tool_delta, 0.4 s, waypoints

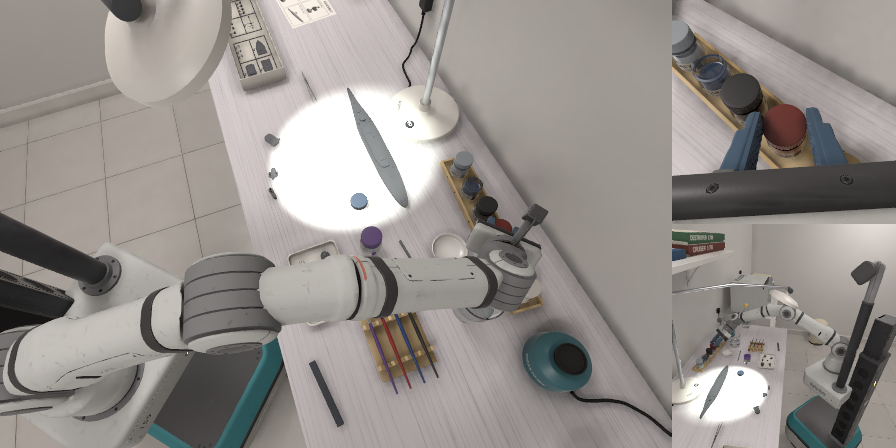R 295 651 285, 37 66 65, 87 0 -49, 38. Camera 718, -5 91 42, 100 6 0

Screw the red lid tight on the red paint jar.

R492499508490499509491
